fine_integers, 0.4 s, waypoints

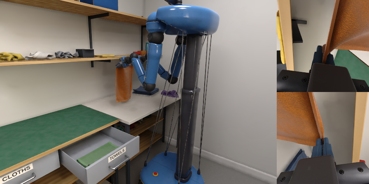R 566 -111 1218, 91 0 -41, 41 0 91, 6. L 570 112 1219, 91 1 -41, -41 0 -91, 7. Base. Camera -585 1248 1383, 60 -76 -25, -78 -62 1
56605,-11122,121847,15149,15104,9740,582,56969,11225,121922,-15116,15127,-9708,711,0,0,0

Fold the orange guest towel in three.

58271,-10891,121008,15370,15288,9519,696,58572,11090,121168,-15309,15367,-9568,16,-19,12,-1
